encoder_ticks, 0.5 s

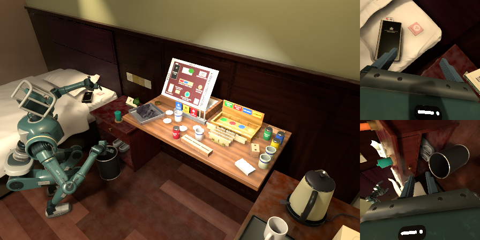R joints 23 42 -29 119 -106 59 65, 446 -87 -1, 34 76 -55, -21 -51 -83, 30. L joints 96 80 -83 88 -133 91 71, 465 647 158, 25 66 -71, 93 -36 0, 110. Torso joints 16. Base. Camera 444 -1611 1239, 32 75 -57, 92 -39 0
2312,2527,1716,3400,838,2722,2785,30,3141,2962,1108,3053,536,3079,2861,110,16,0,0,2048

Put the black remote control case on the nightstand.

2312,2527,1716,3400,838,2722,2785,30,3141,2961,1108,3053,536,3080,2861,110,16,3,9,2068
